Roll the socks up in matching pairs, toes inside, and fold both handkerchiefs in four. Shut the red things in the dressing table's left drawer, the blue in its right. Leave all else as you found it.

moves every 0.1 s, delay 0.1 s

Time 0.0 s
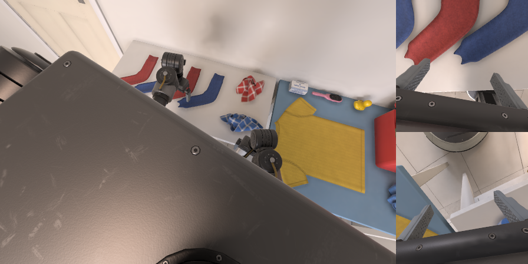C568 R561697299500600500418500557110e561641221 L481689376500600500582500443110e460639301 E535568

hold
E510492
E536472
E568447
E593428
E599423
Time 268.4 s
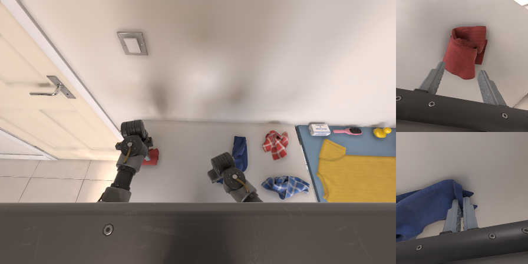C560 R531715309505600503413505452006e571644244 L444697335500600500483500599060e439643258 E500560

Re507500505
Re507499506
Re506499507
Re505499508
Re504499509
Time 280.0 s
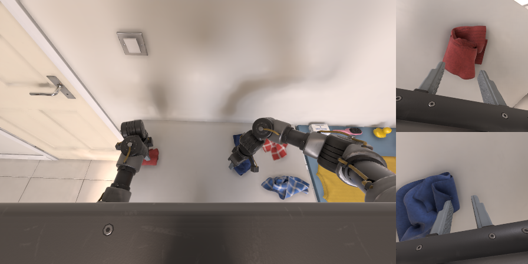C560 R549705321487599491417485446034e606614297 L444697335500600500483500599060e439643258 E500560

R493493495505500493500
R488493493505500493500
R486495492505500493500
R486497491503500494500e483501508
R489499492502500496500e486499509
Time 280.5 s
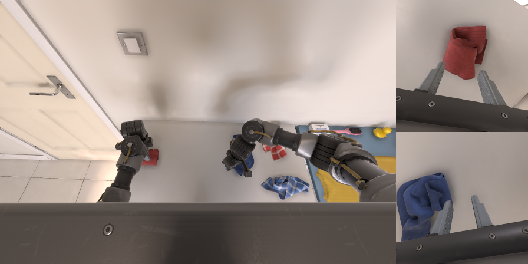C560 R543703317498600499416498445034e600616300 L444697335500600500483500599060e439643258 E500560

R494499496e492499505
R499500499500500499500e497499502
hold
R500500499
hold
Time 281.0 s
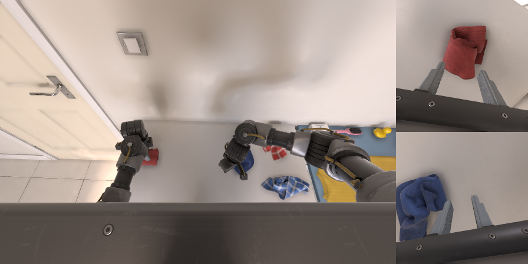C560 R542703316500600499416500446034e598615301 L444697335500600500483500599060e439643258 E500560

R500500500500500500497
R504500503
R508500506
R513501509501500500495
R516502511501500499489
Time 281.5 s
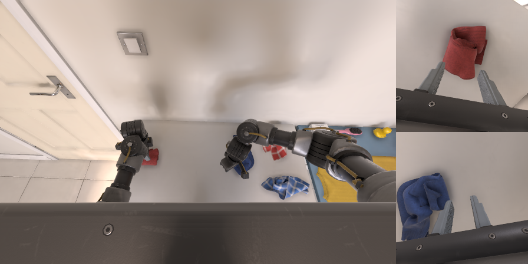C560 R545703318501600500416500445026e600614301 L444697335500600500483500599060e439643258 E500560

R516503511501500499500
R514504510501500499495
R512505508
R510506507501500499495
R507507505
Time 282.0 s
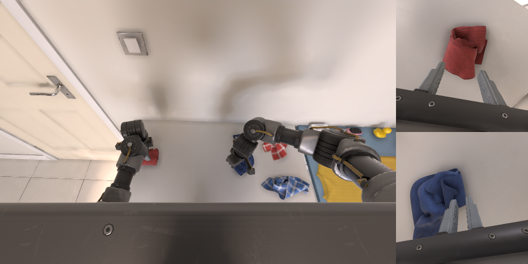C560 R552705323502600501416503446010e603613301 L444697335500600500483500599060e439643258 E500560

R505507503
R502508502501500500500
R501510501
R500510499
R500508500500500500503
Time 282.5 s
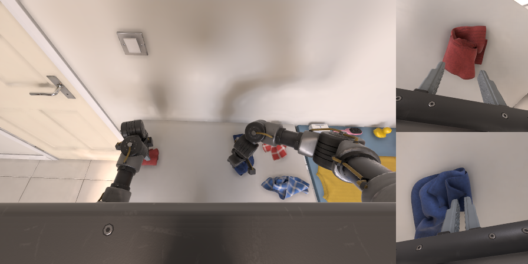C560 R553710324503600502416504446010e603614300 L444697335500600500483500599060e439643258 E500560

R500505500500500500503
R499502500500500500497
R500500500500500500496
hold
hold
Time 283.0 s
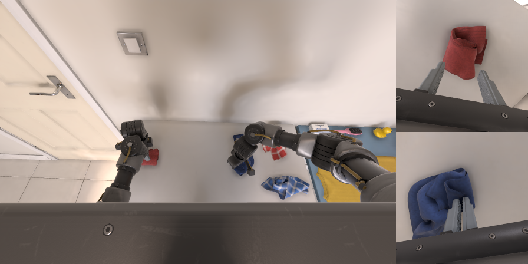C560 R553711324503600502416503445008e602615299 L444697335500600500483500599060e439643258 E500560

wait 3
R500501500
R500502500
R500503500
R500502500
R500502499
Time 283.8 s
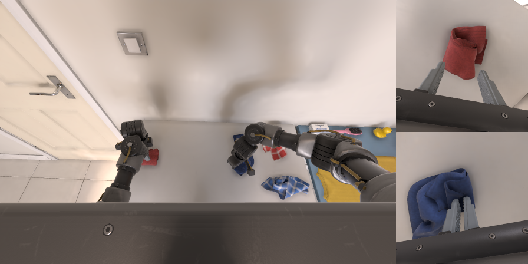C560 R553712324503600502416503445008e602615299 L444697335500600500483500599060e439643258 E500560

R500502499
R500503500
R500503500
R500503500
R500500500
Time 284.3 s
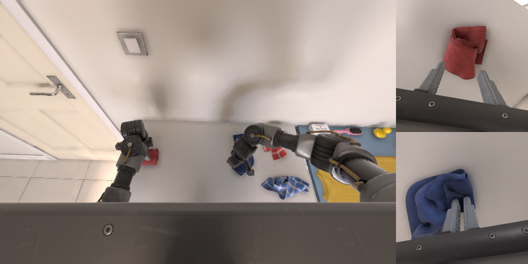C560 R553713324503600502416503445008e602616299 L444697335500600500483500599060e439643258 E500560

hold
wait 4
R500500500500500500506
R501501501
R502501501500500500512
R503500502
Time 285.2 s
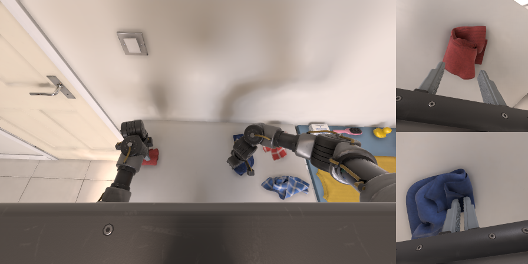C560 R553713325503600502416503445019e602615299 L444697335500600500483500599060e439643258 E500560

R504500502500500500507
R504501502
R503501502500500500506
R503500502
R503500502500500500507
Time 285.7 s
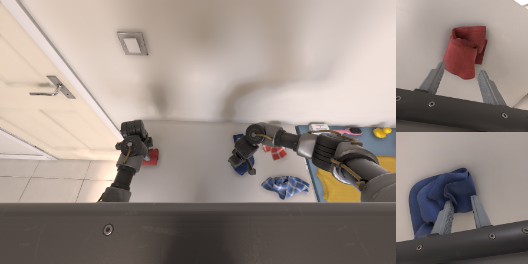C560 R555713325503600502416503445032e603615299 L444697335500600500483500599060e439643258 E500560

R503500502
R503501503500500500506
R503500503
R502500502500500500507
R503500502
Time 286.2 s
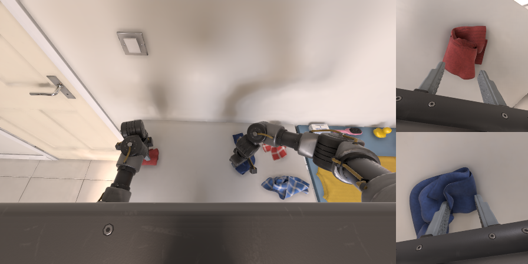C560 R557713327503600502416504445051e603614299 L444697335500600500483500599060e439643258 E500560

R503501502
hold
R501501500
hold
hold
R502497501501500499500
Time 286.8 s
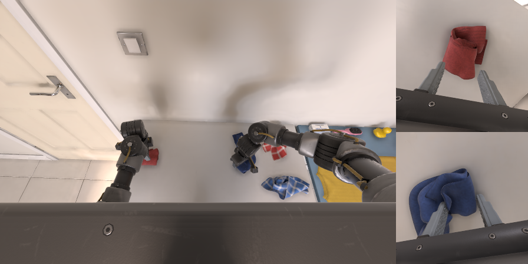C560 R558713327503600502416504445052e604614299 L444697335500600500483500599060e439643258 E500560

R503494502
R503490502502501497500
R502488501503501496494
R501487500503500496500
R500487499503500495489
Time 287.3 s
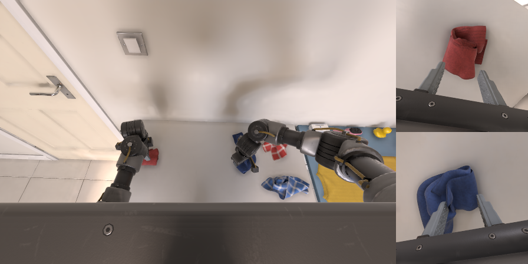C560 R559708328508599506416510446047e605613300 L444697335500600500483500599060e439643258 E500560

R497489496502500495500
R495492494502500496497
R494495493
R494497493501500499500
R497498495501500499500
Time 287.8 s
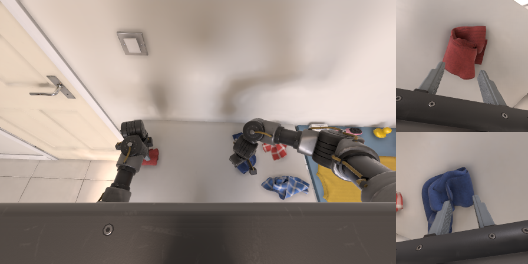C560 R557704325514599510417517447038e602614301 L444697335500600500483500599060e439643258 E500560

hold
hold
hold
hold
hold
R500503495501500498497
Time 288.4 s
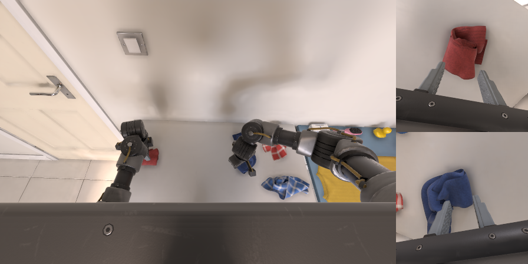C560 R557704325514598510417517447038e602614301 L444697335500600500483500599060e439643258 E500560

R499506490501500496500
R499508491501500496500
R500510497
R500513499501500499500
R501513500
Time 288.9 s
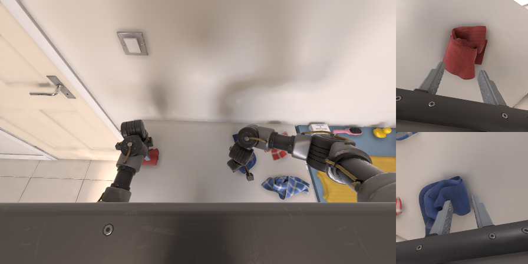C560 R556710322519597512418523447035e599617299 L444697335500600500483500599060e439643258 E500560

R500508500
hold
hold
hold
hold
R501501500
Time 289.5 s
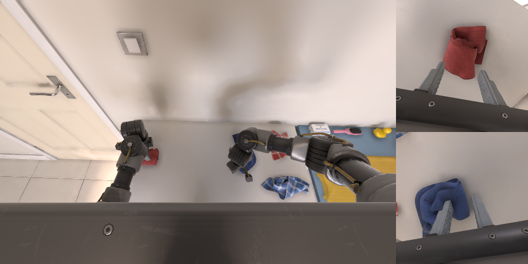C560 R556711322519597512418523447035e598617299 L444697335500600500483500599060e439643258 E500560

R500502500
R500503499
R500504499
R500504500
R500503500
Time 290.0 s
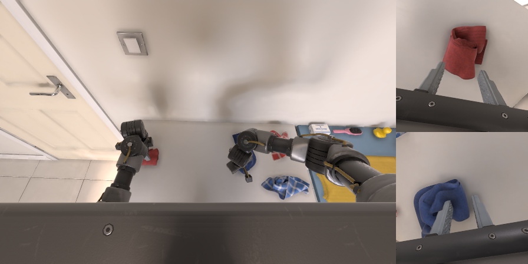C560 R557712322519597512418523447035e598618298 L444697335500600500483500599060e439643258 E500560

R500503500
R500503500
R500503500
R500504500
R500504500
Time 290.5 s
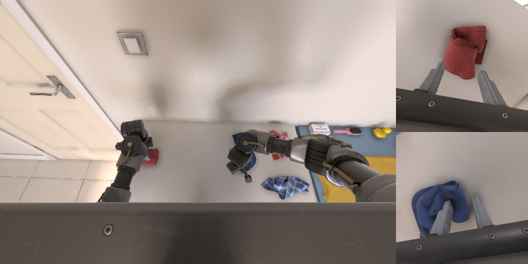C560 R557714322519597512418523447035e598618298 L444697335500600500483500599060e439643258 E500560

R500500500
hold
hold
hold
hold
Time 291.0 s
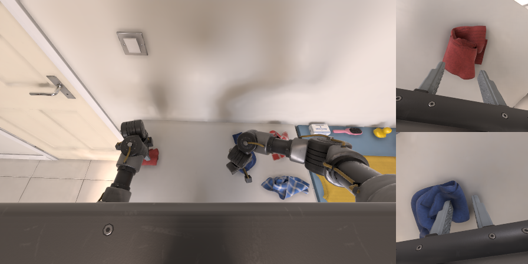C560 R557714322519597512418523447035e598618298 L444697335500600500483500599060e439643258 E500560

hold
R501500501501500499495
R502500502502500498490
R502500502502500497500
R503500502503500496489
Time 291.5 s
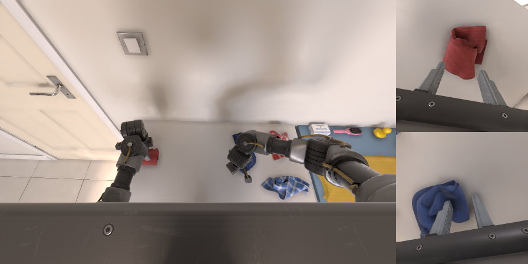C560 R557714322521597514419525448026e597618298 L444697335500600500483500599060e439643258 E500560

R502500501503500495500
R503500501504500494496
R503500501505500493500
R502500501505500492496
R502499501506500491500
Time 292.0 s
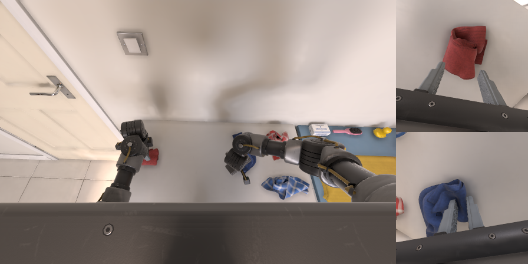C560 R558714323531593520422537450014e592621298 L444697335500600500483500599060e439643258 E500560

R501499501506500491497
R501500501504500494500
hold
R501500500
R500500500500500500494
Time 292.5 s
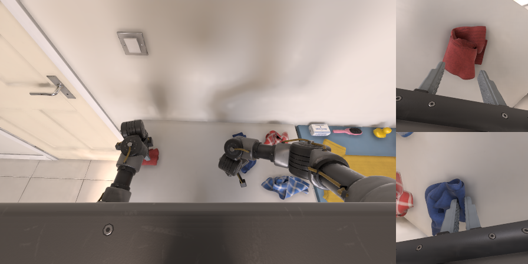C560 R559713323540588526426548453012e587623297 L444697335500600500483500599060e439643258 E500560

R500500500500500500494
hold
hold
hold
hold
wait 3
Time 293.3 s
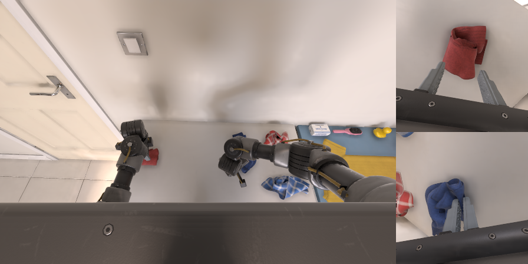C560 R559713323541588526426548453007e587623297 L444697335500600500483500599060e439643258 E500560

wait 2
Re503504494
Re508511483
R500501499e511515475
Re511515474
Re511513475
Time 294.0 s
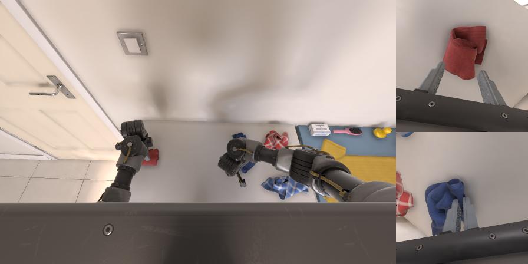C560 R559713323541588526426548453007e590628288 L444697335500600500483500599060e439643258 E500560

Re511510477
Re510508480
Re510507482
Re509506483
R501500500e508504485
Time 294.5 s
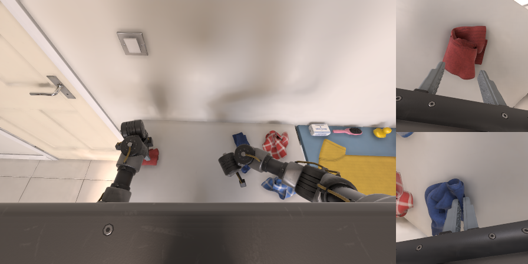C560 R559713323541588526426548453007e594633277 L444697335500600500483500599060e439643258 E500560

Re507503487
Re506503489
Re504503490
hold
Re502502493
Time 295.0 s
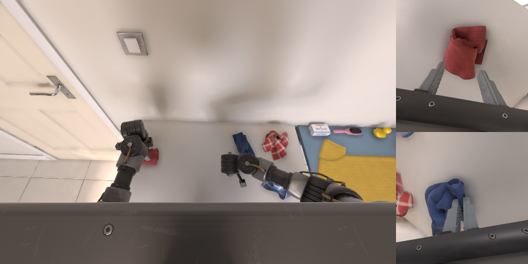C560 R559713323541588526426548453007e597634272 L444697335500600500483500599060e439643258 E500560

Re500503492
hold
Re496503494
hold
Re492505494
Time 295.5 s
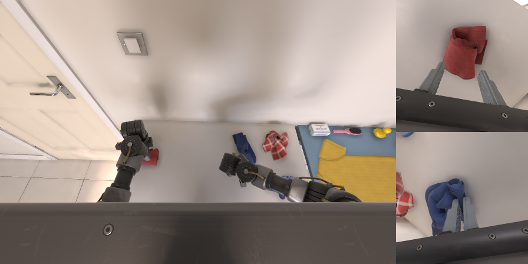C560 R559714323540588526426548453007e596636268 L444697335500600500483500599060e439643258 E500560

Re490505495
Re488505495
R500499500499499501500
R500498500497498503500
R500496501495498506500
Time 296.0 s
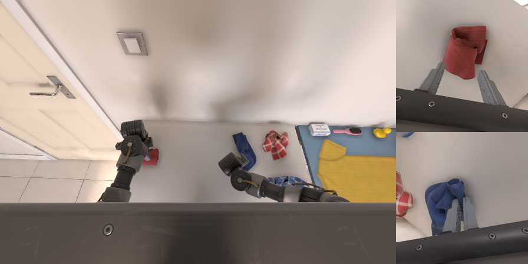C560 R559713323538589525426545451007e593638264 L444697335500600500483500599060e439643258 E500560

R500494501493497509500
R500492501493496511500
R501492501493496511500
R502492501492497510500
R502493501492497510500
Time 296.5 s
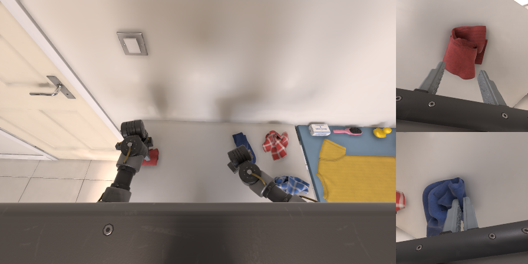C560 R559709324519597514423524441007e586642250 L444697335500600500483500599060e439643258 E500560

R501494502492496510500
R501495502492496510500
R502495501492496509500
R502496500491495509500
R501495502491495509500
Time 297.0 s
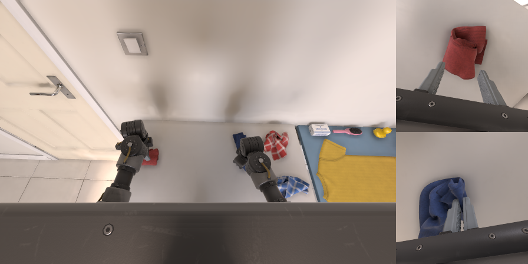C560 R560706324502600501425502434006e569644248 L444697335500600500483500599060e439643258 E500560

R501495502491495508500
R501495502491494508500
R502496502491494508500
R502496502491494508500
R501496502491494508500
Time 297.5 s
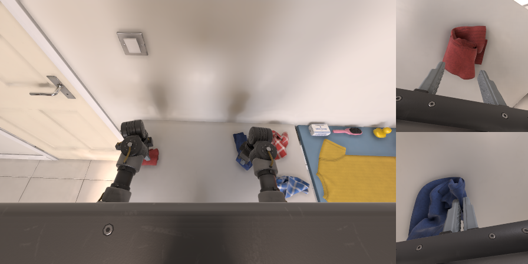C560 R561704325487598484434479428006e560642258 L444697335500600500483500599060e439643258 E500560

R502497503491494508500
R502498503490494508500
R502499504490493508500
R503500504491492507500
R504501505491492505500
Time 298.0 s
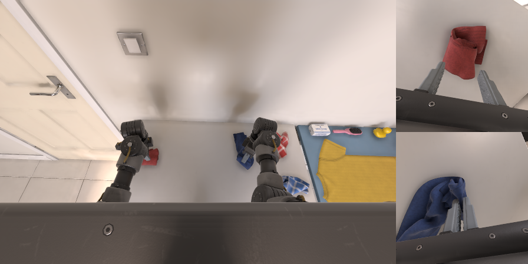C560 R561703327476591465448457426006e561638272 L444697335500600500483500599060e439643258 E500560

R504502505491491505500
R505503507491491505500
R505505507491491505500
R507506509493493504500
R508508511495497503500
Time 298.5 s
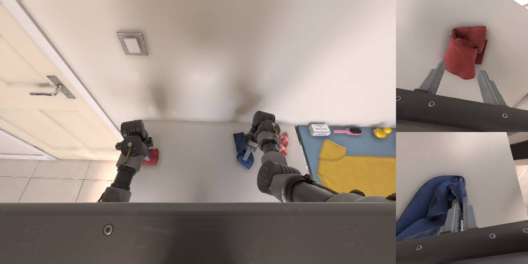C560 R564706330475580445466440428006e568629291 L444697335500600500483500599060e439643258 E500560

R508509511497499502500
R506508508
R504504504499500500500
Re504489512
Re499500500
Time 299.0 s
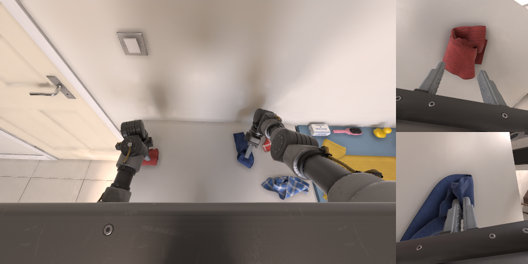C560 R567708334474577442467437430006e576616306 L444697335500600500483500599060e439643258 E500560

hold
hold
hold
R500502501503500499500
R500503501505500498500
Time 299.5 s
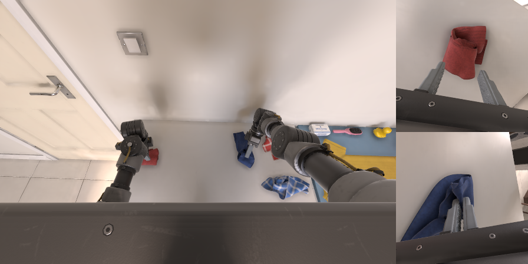C560 R567708334474578443467437430006e575619303 L444697335500600500483500599060e439643258 E500560

R500502499506500498500
R500501500506500498500
R500503500506500498500
R500503501506500498500
hold
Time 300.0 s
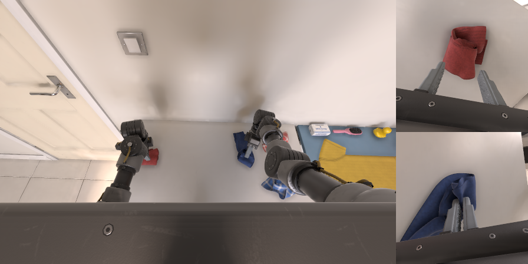C560 R567710335477585453464448423006e570628292 L444697335500600500483500599060e439643258 E500560

hold
hold
R501500500501501499506
R501499500502501498509
R500499499503500498500
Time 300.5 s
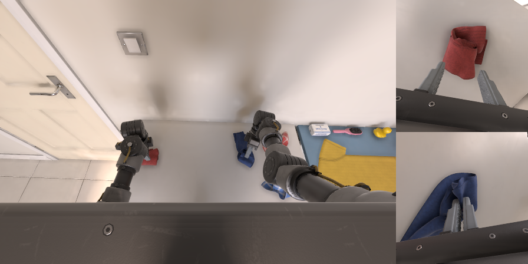C560 R567710335478586454463449422006e570630289 L444697335500600500483500599060e439643258 E500560

R500499500503500499514
R500499499502500499500
R501499500502500499500
hold
R500500500
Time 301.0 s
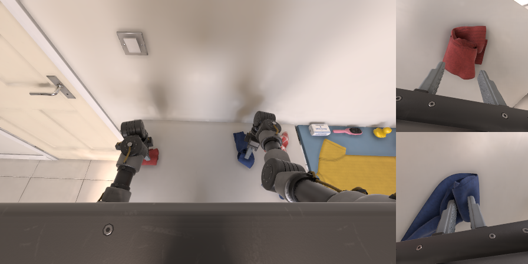C560 R568709335480589458462454420022e569632286 L444697335500600500483500599060e439643258 E500560

hold
hold
R501498503503500498503
R502496506506500497507
R503494507510500495500
R503493507512500494507
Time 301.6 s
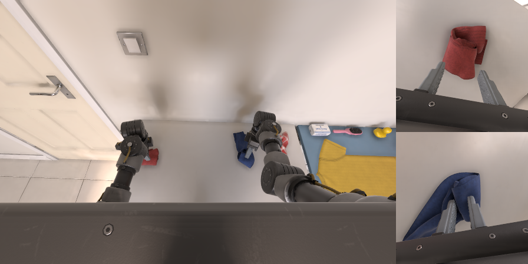C560 R568708336483592464461460417029e568634282 L444697335500600500483500599060e439643258 E500560

R502493505512500494500
R501493503512500495500
R500494499510501495500
R498494495508503496504
R495495490508504496500
